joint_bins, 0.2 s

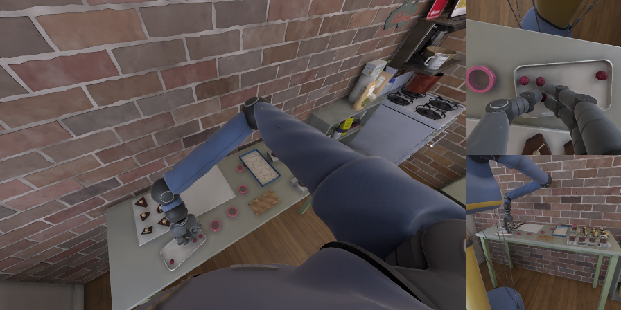R joints 76 0 -116 114 -70 -19 88, 388 143 35, -8 -1 -100, -41 91 3, 2, tips 0 -14 177, 15 9 178, -15 13 179. Torso joints 920. Base. Camera 134 -17 883, 64 -13 -76, -19 -98 0

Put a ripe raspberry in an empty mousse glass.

133 133 131 137 125 130 132 0 128 128 128 128 128 128 128 128 128 128 128 128 128
